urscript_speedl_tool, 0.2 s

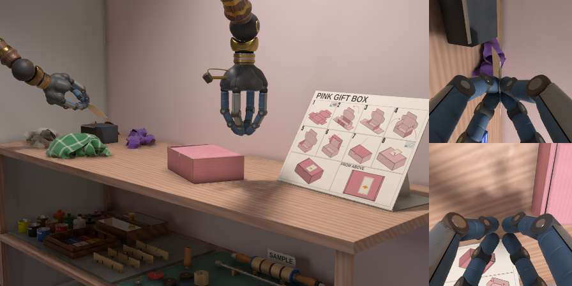R 82 205 1627, 0 100 0, 39 0 92, 14, tips 0 -17 179, 16 0 179, 0 17 179, -16 0 179. L -518 192 2315, 63 47 62, -25 -63 74, 1, tips 0 10 179, 11 -1 178, 0 -11 179, -11 0 178. Base. Camera 373, 0 15 99, 100 0 0

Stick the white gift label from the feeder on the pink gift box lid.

speedl(in_tool([-0.001, 0.001, 0.001, 0.00, 0.00, 0.00]), a=5) # right
rq_move(236) # right
set_thumb([0.000, 0.000, 0.000]) # right
set_index([0.000, 0.000, 0.000]) # right
set_middle([0.000, 0.000, 0.000]) # right
set_ring([0.000, 0.000, 0.000]) # right
speedl(in_tool([-0.168, -0.176, -0.026, 0.10, -0.08, 0.08]), a=5) # left
rq_move(255) # left
set_thumb([0.000, 0.017, 0.009]) # left
set_index([0.022, 0.000, 0.010]) # left
set_middle([0.001, -0.026, 0.017]) # left
set_ring([-0.020, 0.000, 0.015]) # left
set_base([0.001, 0.000, 0.00])
